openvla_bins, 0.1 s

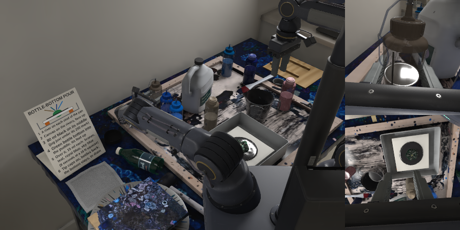R 357 -151 1161, 1 77 64, -78 41 -48, 37. L -68 -98 1627, 63 -43 65, 78 40 -48, 54. Base. Camera 1854, 0 -76 -64

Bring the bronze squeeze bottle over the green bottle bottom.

128 128 128 128 128 128 85 128 125 126 128 128 128 115 128 128 128
